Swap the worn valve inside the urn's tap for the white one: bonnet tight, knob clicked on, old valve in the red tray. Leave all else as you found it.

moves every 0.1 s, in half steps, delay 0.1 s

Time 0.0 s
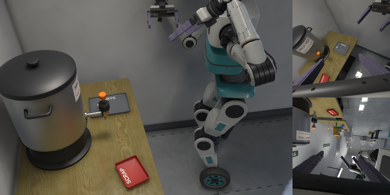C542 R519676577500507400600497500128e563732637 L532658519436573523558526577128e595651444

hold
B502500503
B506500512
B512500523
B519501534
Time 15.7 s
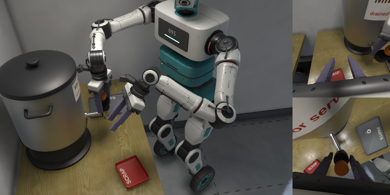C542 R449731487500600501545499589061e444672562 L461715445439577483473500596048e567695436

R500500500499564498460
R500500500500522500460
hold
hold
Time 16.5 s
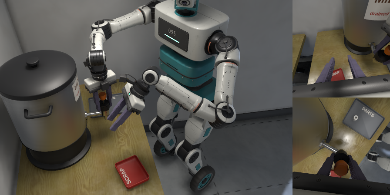C542 R449731487500600500581500559048e444673562 L461715445439577483473500596048e567695436

R500500500500394500500
R500500500500392500500
R500500500500390500500
R500500500500390500500e499492503
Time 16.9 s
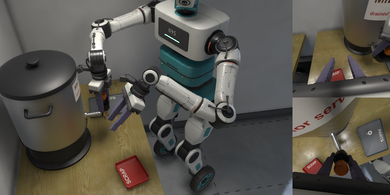C542 R449731487500600500522500598048e443672562 L461715445439577483473500596048e567695436

R500500500500392500500
R500500500500392500500
R500500500500390500500
R500500500500390500500
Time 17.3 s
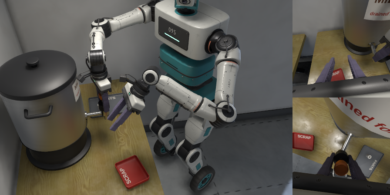C542 R449731487500600500443500582048e443671562 L461715445439577483473500596048e568695436

R500500500500390500500e499490498
R500500500500392500500
R500500500500392500500
R500500500500390500500
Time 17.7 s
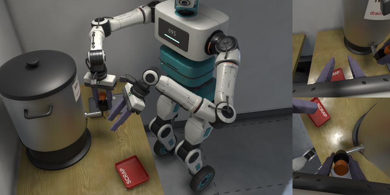C542 R449731488500600500401500515048e443670562 L461716446439577483473500596048e567696436

R500500500500390500500
R500500500500398500514e499492503
R500500500500436500500
hold
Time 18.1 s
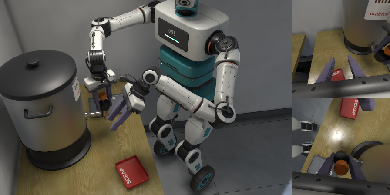C542 R449731488500600500421500439048e443670562 L461715446439577483473500596048e567695436

hold
hold
hold
R500500500500508500500
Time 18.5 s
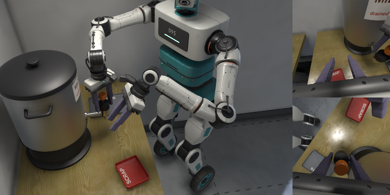C542 R449731488500600500427500432062e443669562 L461716445439577483473500596048e567695436

R500500500500544500500
R500500500500586500500
R500500500500606500500
R500500500500608500500e500502500
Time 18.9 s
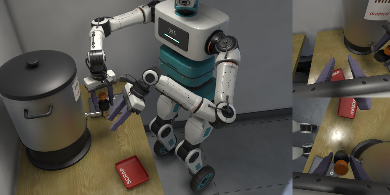C542 R449731488500600500409500459062e443670562 L461715445439577483473500596048e567695436

R499500498500608500500
R500500500500610500500
R500500500500610500500e499500503
R500500500500608500500
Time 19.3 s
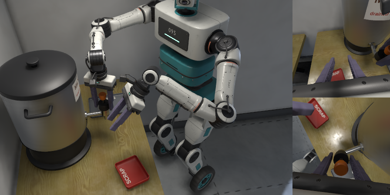C542 R449731487500600500408500539062e443671562 L461715445439577483473500596048e567695436

R500500500500608500500
R500500500500608500500
R500500500500610500500e500498500
R500500500500610500500
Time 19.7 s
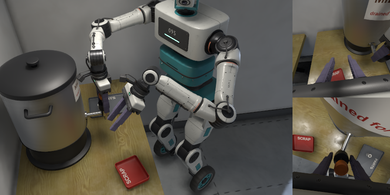C542 R449731487500600500465500594062e443672562 L461715445439577483473500596048e567695436

R500500500500608500500
R500500500499608498500
R500500500500610500500e501502497
R500500500500602500460
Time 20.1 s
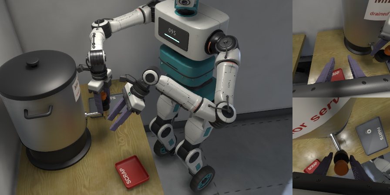C542 R449731487500600500536500593062e444672562 L461715445439577483473500596048e567695436

R500500500500562500460
R500500500500522500460
hold
R500500500500500500460
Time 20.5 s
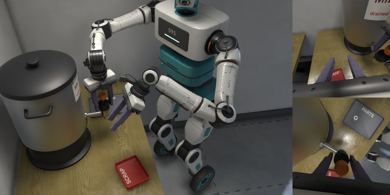C542 R448731487500600500582500558062e444673562 L461715445439577483473500596048e567695436

R500500500500500500490
R500500500500492500490
R500500500500454500490
R500500500500414500500
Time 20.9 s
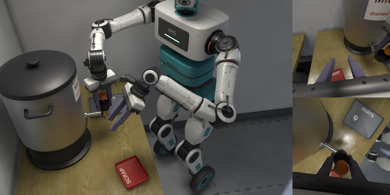C542 R449731487500600500581500559048e444673562 L461715445439577483473500596048e567695436

R500500500500394500500e498492505
R500500500500390500500
R500500500500390500500
R500500500500392500500
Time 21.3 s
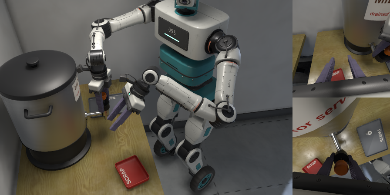C542 R449731487500600500521500598048e444671562 L461715445439577483473500596048e568695436

R500500500500392500500
R500500500500390500500e498488501
R500500500500390500500
R500500500500392500500
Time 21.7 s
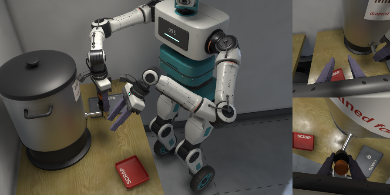C542 R449730487500600500443500582048e443670562 L461716445439577483473500596048e567695436

R500500500500392500500
R500500500500390500500
R500500500500390500500
R500500500500392500500e499490498
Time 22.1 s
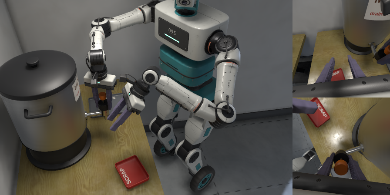C542 R449730487500600500401500514048e443670562 L461715445439577483473500596048e567695436

R500500500500392500500
R500500500500398500500
R500500500500436500500
R500500500500476500500
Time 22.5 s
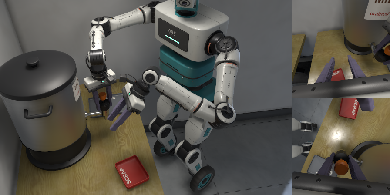C542 R449730487500600500421500439048e443669562 L461715445439577483473500596048e567696436

hold
hold
R500500500500500500513
hold
hold
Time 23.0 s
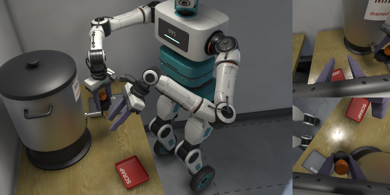C542 R449730487500600500427500431048e443669562 L461715445439577483473500596048e567696436

hold
hold
hold
R500500500500508500500
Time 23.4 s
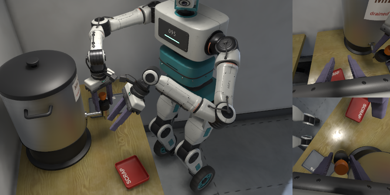C542 R449730487500600500427500431061e443669562 L461715445439577483473500596048e567696436

R500500500500546500500
R500500500500586500500
R500500500500606500500e500498500
R500500500500610500500
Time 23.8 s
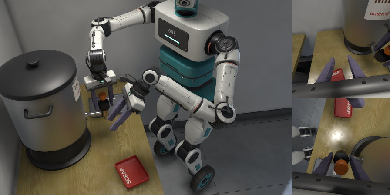C542 R449730487500600500405500468061e443670562 L461715445439577483473500596048e567696436

R500500500500608500500
R500502500500608500500
R500500500500610500500e500500500
R500500500499610498500
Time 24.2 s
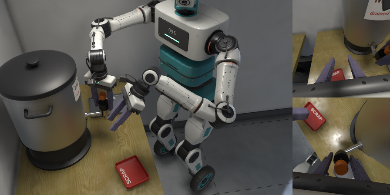C542 R448730487500600500412500548061e443671562 L461716445439577483473500596048e567695436

R500498500500608500500
R500500500500608500500e501500497
R500500500500608500500
R500500500500610500500
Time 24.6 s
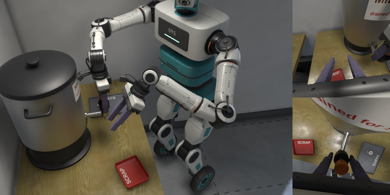C542 R449730487500600500475500597061e443671562 L461715445439577483473500596048e567695436

R500500500499610498500
R500500500500608500500e500502500
R500500500500608500500
R500500500500602500460
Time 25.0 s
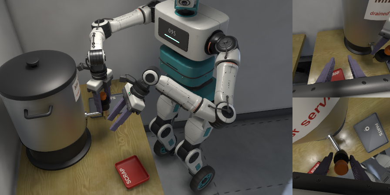C542 R449730487500600500554500584061e444672562 L461716446439577483473500596048e567696436

R500500500500564500460
R500500500500522500460
hold
R500500500500500500460
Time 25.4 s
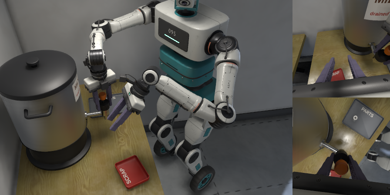C542 R449730487500600500582500557048e444673562 L461715445439577483473500596048e567696436

R500500500500500500490
R500500500500492500490
R500500500500454500490e498492505
R500500500500414500500
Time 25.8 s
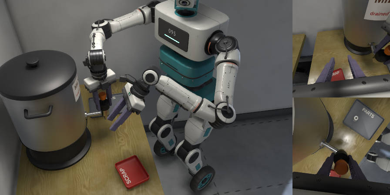C542 R449730487500600500578500563048e444673562 L461715446439577483473500596048e567696436

R500500500500394500500
R500500500500392500500
R500500500500392500500e499492498
R500500500500390500500
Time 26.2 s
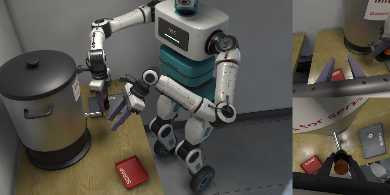C542 R449730487500600500512500599048e444672562 L461716445439577483473500596048e567695436

R500500500500390500500
R500500500500390500500
R500500500500392500500e499494503
R500500500500392500500
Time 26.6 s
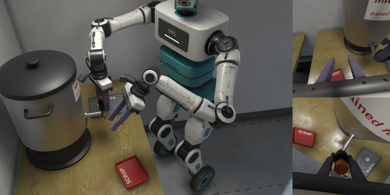C542 R449730487500600500435500576048e443671562 L461715445439577483473500596048e567696436

R500500500500390500500
R500500500500390500500
R500500500500390500500e499490498
R500500500500392500500
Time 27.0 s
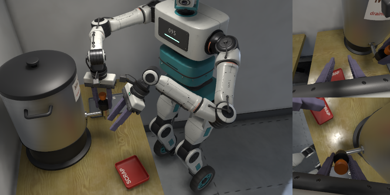C542 R449730488500600500400500504048e443670562 L461716446439577483473500596048e567695436

R500500500500392500500
R500500500500398500500
R500500500500436500500
R500500500500478500500
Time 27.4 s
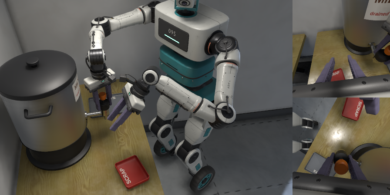C542 R449730487500600500424500435048e443669562 L461715445439577483473500596048e567696436

R500500500500496500500
hold
hold
R500500500500500500513
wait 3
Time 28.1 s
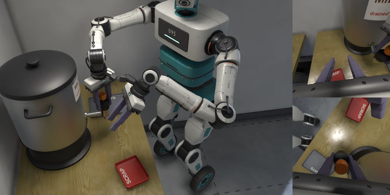C542 R449730487500600500427500431048e443669562 L461715445439577483473500596048e567696436

hold
hold
R500500500500508500500
R500500500500546500500
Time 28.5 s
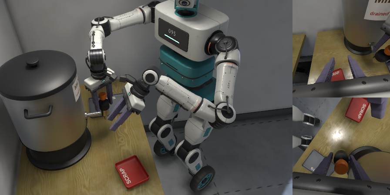C542 R449730487500600500427500432061e443669562 L461715445439577483473500596048e567696436

R500500500500586500500e500496500
R500500500500604500500
R500500500500608500500
R500502500500610500500
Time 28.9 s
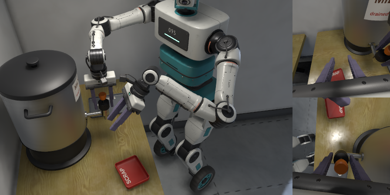C542 R449730488500600500401500488061e443669562 L461715446439577483473500596048e567695436

R500500500500610500500e500502500
R500500500500608500500
R500498500500608500500
R500498500499610498500e499498498
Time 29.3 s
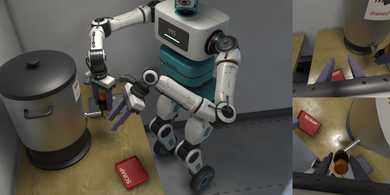C542 R448730487500600500424500565061e443670562 L461716445439577483473500596048e567695436

R500500500499610498500
R498500501500608500500
R500500500500608500500
R502500499500608500500
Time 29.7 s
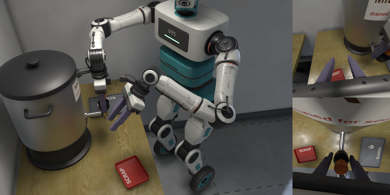C542 R448730487500600500496500600061e443671562 L461715445439577483473500596048e567696436

R502500499500610500500e501502502
R500500500500610500500
R500502500500600500460
R500502500500562500460
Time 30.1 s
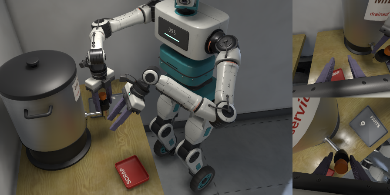C542 R449729487500600500563500578061e444671562 L461715445439577483473500596048e567695436

R500500500500522500460
R500500500500504500500
R500500500500500500460
R500500500500500500490
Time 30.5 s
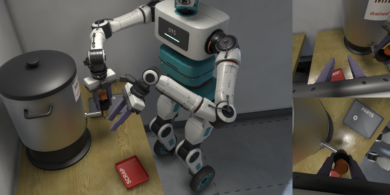C542 R449730487500600500582500557047e444673562 L461715446439577483473500596048e568695436

R500500500500492500490
R500500500500454500490e498492501
R500500500500414500500
R500500500500396500500
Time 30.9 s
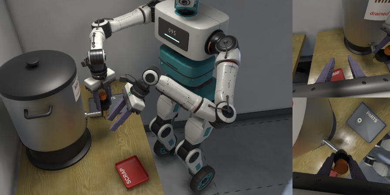C542 R449730487500600500566500575047e444672562 L461716446439577483473500596048e567695436

R500500500500392500500
R500500500500390500500e499494503
R500500500500390500500
R500500500500390500500
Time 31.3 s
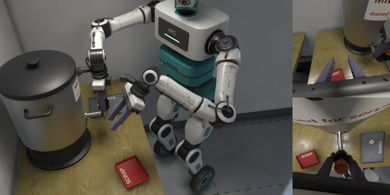C542 R449730487500600500491500600047e443671562 L461715445439577483473500596048e567695436

R500500500500392500500e499496503
R500500500500392500500
R500500500500390500500
R500500500500390500500e499492498
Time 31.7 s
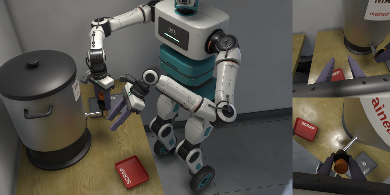C542 R449730488500600500421500561047e443670562 L461715446439577483473500596048e568695436

R500500500500390500500
R500500500500392500500
R500500500500392500500
R500500500500390500500e500494500
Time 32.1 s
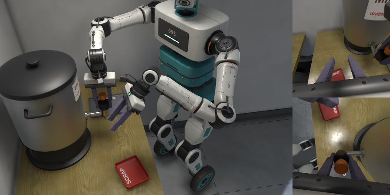C542 R449729488500600500400500494047e443669562 L461715445439577483473500596048e567696436

R499500498500398500500
R499494498500436500500
R500490500
hold
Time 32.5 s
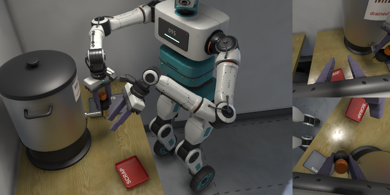C542 R449729487500600500427500431047e443669562 L461716445439577483473500596048e567695436

hold
R500498500
hold
hold
hold
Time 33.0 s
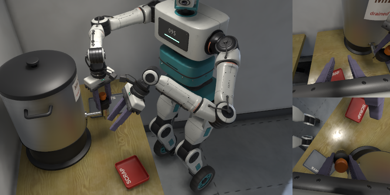C542 R449728487500600500427500432047e443668562 L461716445439577483473500596048e567695436

R500482500 L493500522
R499464503 L486502543500502500500
R497454520500502500500 L478502567500504500500
R496454540500504500500 L474504585500508500500
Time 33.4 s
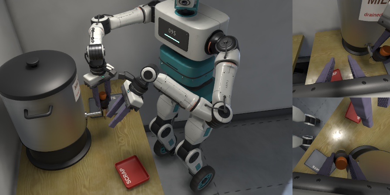C542 R449723488500600500427500432047e443666562 L459716452439577483474500597048e565696437

R492460573500508500500 L471504598500512500500
R489470602500510500500e459490597 L470506600500512500500
R487478616501512497500e462492611 L469504599500510500500
R486482619501512497500 L472504591500510500500
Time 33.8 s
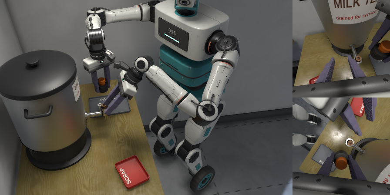C542 R446715506499600499423499436047e437663576 L453717473437577488482500598048e553698442

R488484618502510499500e482484615 L477504574
R488484618504510498500e492480612 L485502555
R487484616504508498500e501486612 L492500529500502500500
R489486611502506499500
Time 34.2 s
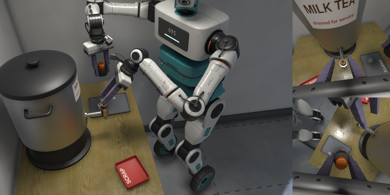C542 R443712531500600499418499443047e432661601 L448717487437577490485500599048e542698449

R492488594502504499500
R493488571 L500500500
R495492538502502499500
hold
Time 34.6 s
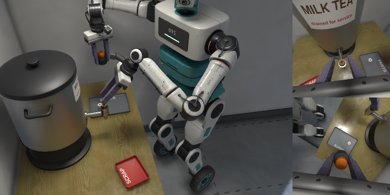C542 R442709549500600499417500445047e435661621 L448717488437577491486500599048e541698449

hold
hold
hold
L497512499
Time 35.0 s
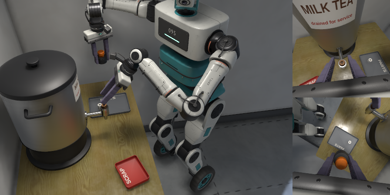C542 R441709550500600500416500445047e435661622 L448717487437577491486500599048e541698449

R500500500 L493526499
L495534498
L497534499
L500530500
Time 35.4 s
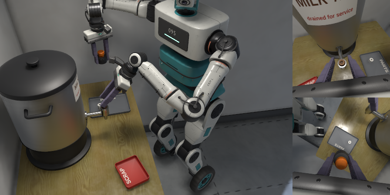C542 R441709550500600500416500445047e435661622 L447723487437577491486500599048e542700450

L500522500
L500512500
hold
hold
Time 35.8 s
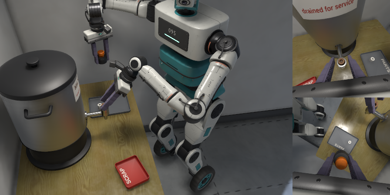C542 R441709550500600500416500445047e435661622 L447727487437577491486500599048e544703450

L500500500500500500460
L500500500500500500460
L500500500500500500460
L500500500500500500462
hold
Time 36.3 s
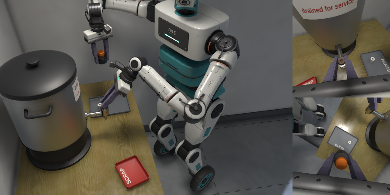C542 R441709550500600500416500445047e435661622 L447727487437577491486500599023e544703450

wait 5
L500482500
L501466497
L505458488
L513458473500496500500
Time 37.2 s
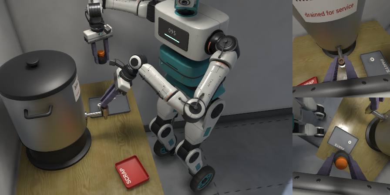C542 R441709550500600500416500445047e435661622 L447724487437577491486500599022e543701450

L532470443500490500500
L545486417500484500500
L552508404502478499500
L552524404502474499500
